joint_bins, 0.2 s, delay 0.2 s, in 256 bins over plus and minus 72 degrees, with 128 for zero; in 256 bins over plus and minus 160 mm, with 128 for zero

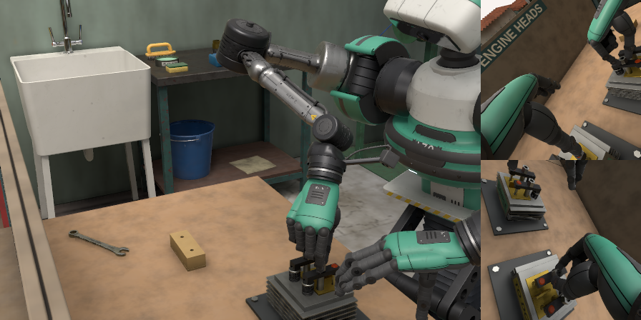R joints 122 32 -113 123 63 -56 76, 444 19 914, -1 1 -100, 89 45 0, 3, tips 15 33 123, 16 57 126, 7 44 65, -10 41 58, -22 41 52. L joints 28 35 3 119 72 -81 -25, 504 189 965, 24 -25 -94, -57 75 -35, 96, tips 15 12 123, 21 -106 124, 4 -106 125, -13 -107 122, -28 -104 102. Torso joints 206. Base. Camera 1060 577 1441, -58 -72 -38, -78 63 -2

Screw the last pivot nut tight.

124 114 132 116 140 103 160 0 128 128 128 128 128 128 128 128 127 128 129 127 128 129 127 128 128 128 128 128 128 128 255 128 128 128 128 128 128 128 128 128 128 128 128 128 128 128 129 128 128 128
